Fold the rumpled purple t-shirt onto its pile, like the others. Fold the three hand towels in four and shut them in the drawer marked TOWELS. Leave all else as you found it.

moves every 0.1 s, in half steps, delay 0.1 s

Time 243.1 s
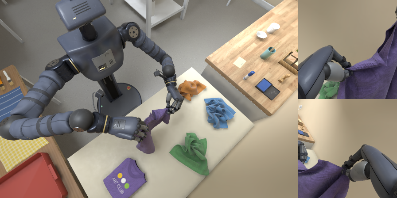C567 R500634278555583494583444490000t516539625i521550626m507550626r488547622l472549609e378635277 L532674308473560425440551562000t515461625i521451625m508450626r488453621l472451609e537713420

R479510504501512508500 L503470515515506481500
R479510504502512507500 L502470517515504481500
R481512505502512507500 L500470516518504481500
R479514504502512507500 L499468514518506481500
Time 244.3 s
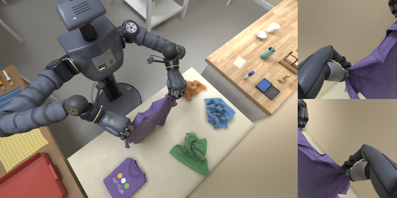C567 R485645280539591485584459466000t516539625i521550626m507550626r488547622l472549609e370632280 L532654318499589455469543585000t515461625i521451625m508450627r488453621l472451609e553681411

R482516506501508506500 L493472512513504485500
R486512504501506506500 L494478511510504488500
R490508502502506504500e495492503 L495484506508502491500
R496506502 L497492503504502495500
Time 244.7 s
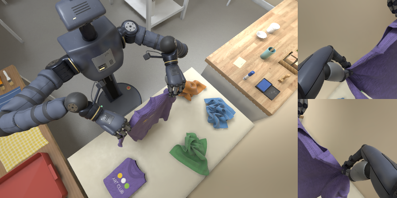C567 R482648281534593484584462460000t516539625i521550626m507550626r488547622l472549609e368632280 L531649321508592462476538589000t515461625i521451625m508450627r488453621l472451609e554672407

R499502502
L502500501500500500500
hold
hold
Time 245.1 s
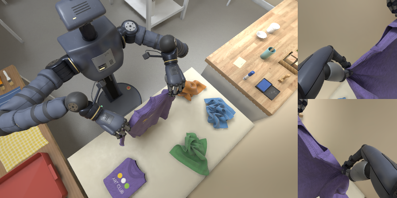C567 R481649281534593484583463459000t516539625i521550626m507550626r488547622l472549609e367631281 L531649321509593464477538590000t515461625i521451625m508450627r488453621l472451609e555671406

hold
hold
hold
hold
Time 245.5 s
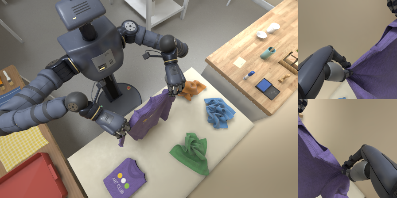C567 R481649281534593484583463459000t516539625i521550626m507550626r488547622l472549609e368631281 L531649321509593463477538590000t515461625i521451625m508450627r488453621l472451609e555671406

hold
hold
hold
hold
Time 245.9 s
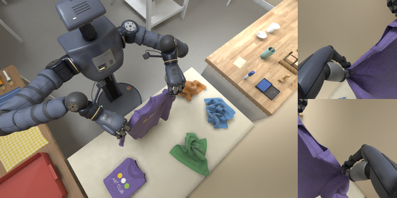C567 R481649281534593484583463460000t516539625i521550626m507550626r488547622l472549609e368631281 L531649321509593463477538590000t515461625i521451625m508450627r488453621l472451609e555671406

hold
hold
hold
hold
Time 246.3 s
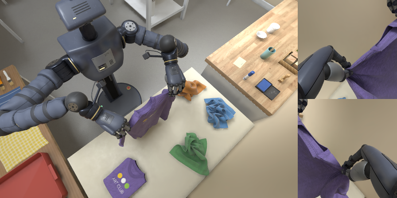C567 R481649281534593484583463460000t516539625i521550626m507550626r488547622l472549609e368631281 L531649321509593463477538590000t515461625i521451625m508450627r488453621l472451609e555671406

hold
hold
hold
hold
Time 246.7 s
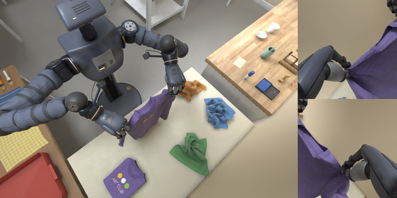C567 R481649281534593484583463460000t516539625i521550626m507550626r488547622l472549609e368631281 L531649321509593463477538590000t515461625i521451625m508450627r488453621l472451609e555671406

hold
hold
hold
hold
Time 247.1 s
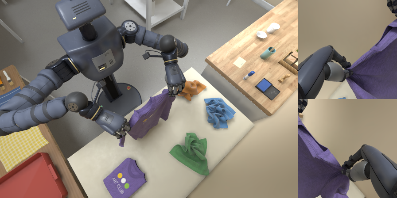C567 R481649281534593484583463460000t516539625i521550626m507550626r488547622l472549609e368631281 L531649321509593463477538590000t515461625i521451625m508450627r488453621l472451609e555671406

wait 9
R491496511504496501500 L493496512502504504500
R482492522507492504500 L485492524505508509500
R473486533512490504500 L481488536508510512500
R468486539516488505500 L475486544509512515500
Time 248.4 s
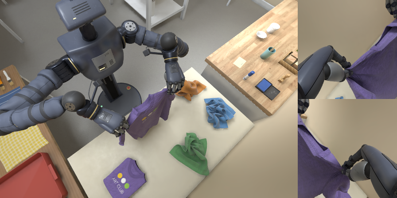C567 R479648284533594489586465461000t516539625i521550626m507550626r488547622l472549609e366631281 L529648325504594466479534592000t515461625i521451625m508450627r488453621l472451609e555670407

R464488541518486507500 L472486547510514516500
R464492541519486508500 L473490545510516516500
R467494540519484508500 L473494545510516516500
R467496540519484505500 L472496544512514517500
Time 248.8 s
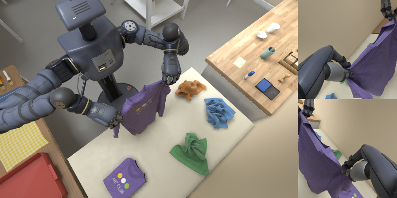C567 R471645293529596505591475466000t516539625i521550626m507550626r488547622l472549609e362632282 L522645335489596472485526595000t515461625i521451625m508450627r488453621l472451609e556669409

R467496540519486505500e478504508 L470496543512514517500e506490521
R464498541519486508500 L467496543510516516500e507486529
R466500542517484511500 L466500545511516514500e505490525
R466502542514484511500 L467502543513514513500e503494515
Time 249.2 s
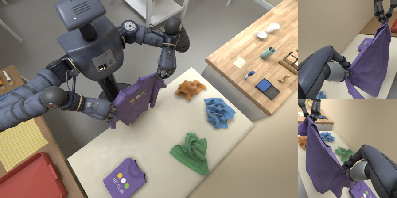C567 R464645303522595521595483474000t516539625i521550626m507550627r488547622l472549609e357634283 L515645345475595482494517598000t514461625i521451625m508449627r488453621l472451609e557668414

R467504540512486510500 L467504540514514511500e505494519
R467506540514488509500 L466506539514514511500e506488528
R466508542515486510500 L467508540512514510500
R466510542514486511500 L466508542511514512500
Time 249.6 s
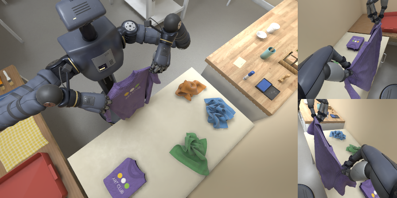C567 R456646312513594532598492483000t516539625i521551626m507550627r488547622l472549609e354635284 L507646354466594494503507600000t514460625i521451625m508449627r488453621l472451609e558666419

R468514539514484511500 L468512539514516514500
R473518533515482513500 L473518533517518514500
R482526522515484513500 L482526522515516513500
R492534509512488510500 L490534510511512509500
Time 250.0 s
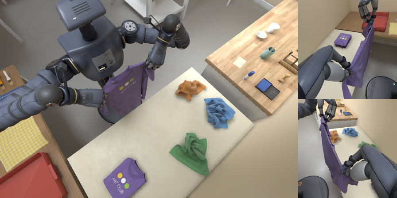C567 R449649321500590543600502494000t516540625i521551626m508550627r488547622l472549609e353638284 L501649363457590509514497599000t514460625i521450625m508449627r488453621l472451609e557668421

R499544504506492508500 L497544503507508504500
R502552501502494504500 L500552500504506501500
R500556500e489516501 L500556500
R498558499499498502500e487514503 L500558500503502500500
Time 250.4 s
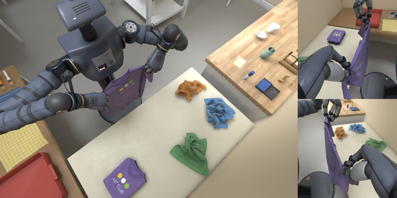C567 R449659322494588547600507500000t516540624i521551626m508550627r488547622l472549609e354641283 L500659363455588515520493598000t514460625i521450625m508449627r488453621l472451609e557674423

R499556502 L499556502
R500556500 L500556500
R501552498500498503500 L503552500
R500546500 L500544500500502500500
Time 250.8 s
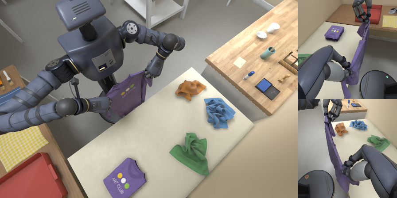C567 R449672322493588546600508501000t516540624i521551626m508550627r488547622l472549609e351645283 L500672363455588517521492597000t514460625i521450625m508449627r488453621l472451609e555682430

R500534500 L500534500
R498524499 L500526500
R498512499 L499514502501500498500
hold
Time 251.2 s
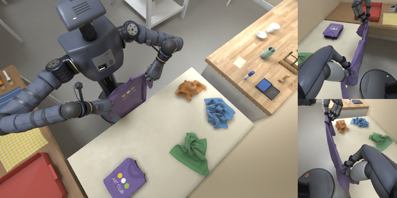C567 R449679322491588547600509502000t516540624i521551626m508550627r488547622l472549609e351648283 L500679363456588517522492597000t514460625i521450625m508449627r488453621l472451609e553686434

R500500500
hold
hold
hold
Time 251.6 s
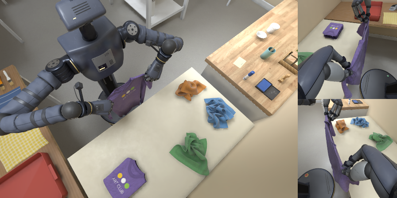C567 R449679322491588546600509502000t516540624i521551626m508550627r488547622l472549609e351648283 L500679363456588518522491597000t514460625i521450625m508449627r488453621l472451609e553686434

hold
hold
hold
hold
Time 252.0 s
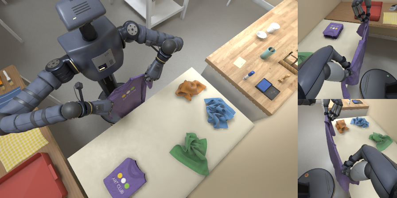C567 R449679322491588546600509502000t516540624i521551626m508550627r488547622l472549609e351648283 L500679363456588518522491597000t514460625i521450625m508449627r488453621l472451609e553686434

hold
hold
hold
hold
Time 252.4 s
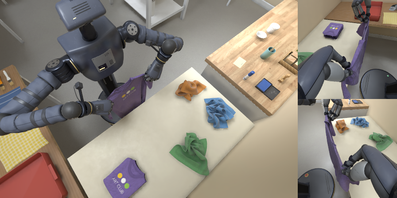C567 R449679322491588546600509502000t516540624i521551626m508550627r488547622l472549609e351648283 L500679363456588518522491597000t514460625i521450625m508449627r488453621l472451609e553686434

hold
hold
hold
hold
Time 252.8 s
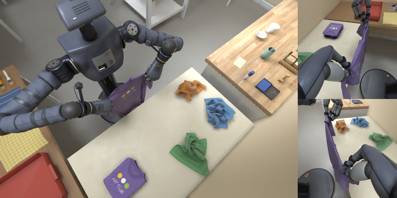C567 R449679322491588546600509502000t516540624i521551626m508550627r488547622l472549609e351648283 L500679363456588518522491597000t514460625i521450625m508449627r488453621l472451609e553686434

hold
hold
hold
hold
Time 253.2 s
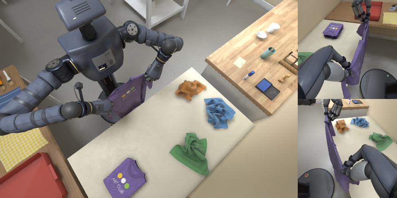C567 R449679322491588546600509502000t516540624i521551626m508550627r488547622l472549609e351648283 L500679363456588518522491597000t514460625i521450625m508449627r488453621l472451609e553686434

hold
hold
hold
hold
R501514498498502499500 L504514498498498499500
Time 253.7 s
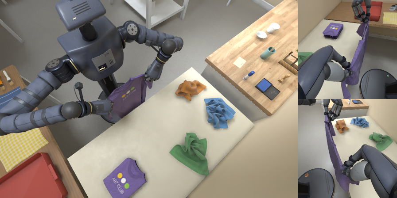C567 R449679322491588546600509502000t516540624i521551626m508550627r488547622l472549609e351648283 L500679363456588518522491597000t514460625i521450625m508449627r488453621l472451609e553686434

R504530495498504496500 L507530495496496499500
R505544491498506496500 L508542494496496499500
R507550488497506495500 L510550490494494498500
R511554486497508495500 L511554486494492498500
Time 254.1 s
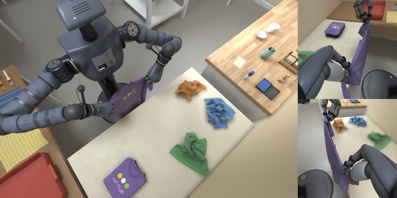C567 R450686320495589545600506498000t516540624i521551626m508550627r488547622l472549609e350650284 L501686362456589514519494598000t514460625i521450625m508449627r488453621l472451609e552688438

R513554485497508495500e496510502 L515552484494492498500
R514552480495508493500 L517552483493492496500
R516548477495508493500 L518550481493490496500
R519546477493510496500 L519546477494490495500
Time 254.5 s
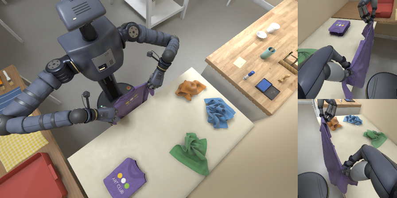C567 R453698316502590543600502492000t516540624i521551626m508550627r488547622l472549609e349653284 L504698358457590507513498599000t514460625i521451625m508449627r488453621l472451609e548693445

R520546475490512500500 L522544474496488492500
R524542471492514501500 L523542469499486492500
R527538467492514501500 L527538467500486490500
R528534466489514501500 L529534464499488489500
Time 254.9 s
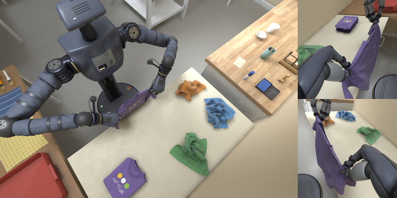C567 R458707310506592538599501483000t516540624i521551626m508550627r488547622l472549609e352655282 L509707352462592502503499600000t514460625i521450625m508449627r488453621l472451609e546697446

R529532464489512501500 L528532463499488489500
R530530463490512502500 L529530464500488490500
R530530463490512502500e534500487 L530530463500488490500
R530528463490512502500 L532528461500486490500
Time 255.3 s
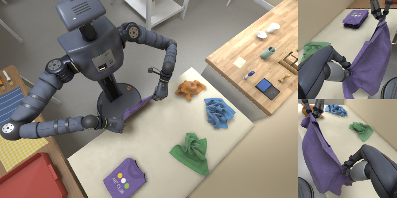C567 R464714302507595530597501474000t516540625i521551626m508550627r488547622l472549609e358657279 L516714344469595499494499600000t514460625i521450625m508449627r488453621l472451609e545700441

R532526461490514502500 L529526462500486490500
R532526461490514502500 L529526462500488490500
R533524463490512502500 L530526460500488490500
R534522461489510504500 L531524458500490490500
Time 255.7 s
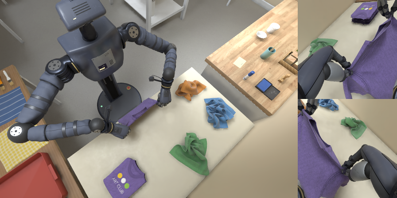C567 R471720293508597523594500465000t516540625i521551626m508550627r488547622l472549609e366658277 L523720335476597497485499599000t515460625i521450625m508449627r488453621l472451609e544703435

R533524460491510505500 L533522460502490491500
R534522458492512504500 L533522460502488491500
R534520458492512504500e542502493 L531520458500488490500
R533520460490510502500 L533520457500490490500
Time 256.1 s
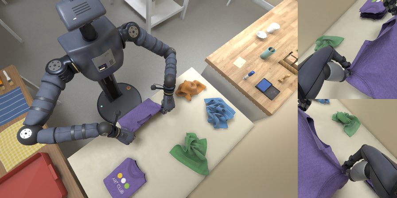C567 R479725284507599516591501458000t516540625i521551626m508550627r488547622l472549609e374660275 L530726326483598497477499597000t515460625i521450625m508449627r488453621l472451609e543705427

R534520461490510502500 L534520458502490491500
R536520459492512504500 L533520460502488491500
R536520459492512504500 L533520457500488490500
R534520458492510504500 L533520457502490491500
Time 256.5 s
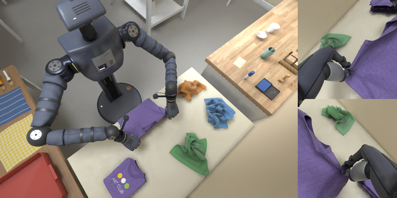C567 R487730275505599509587501450000t516540625i521551626m508550627r488547622l472549609e384661274 L538730317489599497469500595000t515460625i521450625m508449627r488453621l472451609e542706419

R534520458493508502500 L533518457504490493500
R534518458495508503500e543502501 L533518457502492494500
R534518458495510503500 L533520457499492494500
R536516459495510503500 L534520458501490493500
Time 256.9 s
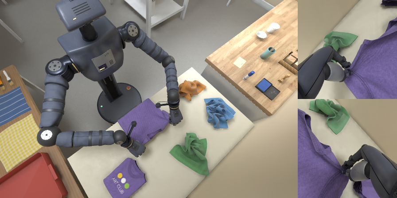C567 R494734266503600505583501445000t516540625i521551626m507550627r488547622l472549609e393663274 L545734307494600498463499593000t515460625i521450625m508449627r488453621l472451609e540706410

R534518461495510503500 L533518460502490494500
R532516461496508502500 L530516463501492496500
R528516466496506502500 L528514466501494496500
R522512474496506502500 L520510472501494496500
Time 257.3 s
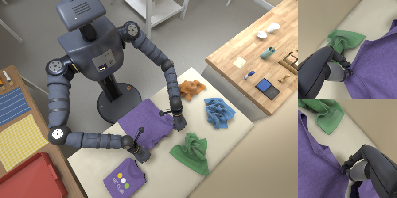C567 R501738257501600502580501440000t516540625i521551626m507550627r488547622l472549609e403666275 L552738299498600499457500590000t515460625i521450625m508449627r488453621l472451609e538705401

R515506481 L515506481
R508502491497502500500 L508502491500498497500
R503500497
hold
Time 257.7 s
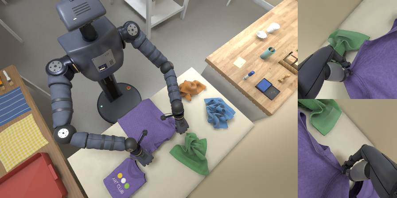C567 R504740254500600500578500438000t516540625i521551626m507550627r488547622l472549609e408667276 L555740295500600500455500589000t515460625i521450625m508449627r488453621l472451609e537704396

hold
hold
hold
hold
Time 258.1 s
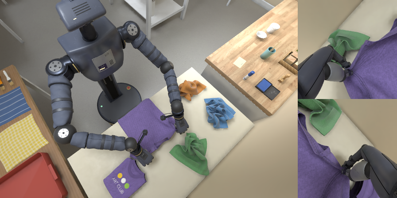C567 R504740254500600500578500438000t516540625i521551626m507550627r488547622l472549609e408667276 L555740295500600500455500589000t515460625i521450625m508449627r488453621l472451609e537704396

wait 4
L500500500
hold
R501502498 L503502497
R505506494500502500500 L507508495500498500500
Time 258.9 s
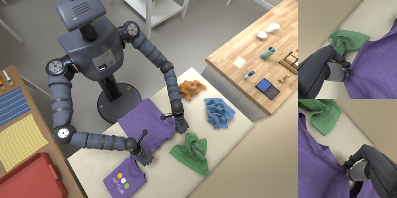C567 R504740254500600500578500438000t516540625i521551626m507550627r488547622l472549609e408667276 L555740295500600500455500589000t515460625i521450625m508449627r488453621l472451609e537704396

R510512488500504500500 L512514492500496500500
R514518483e522506508 L516518487500496500500
R515520481500504500500e524508509 L518520484500496500500
R514520483e524512509 L520520485
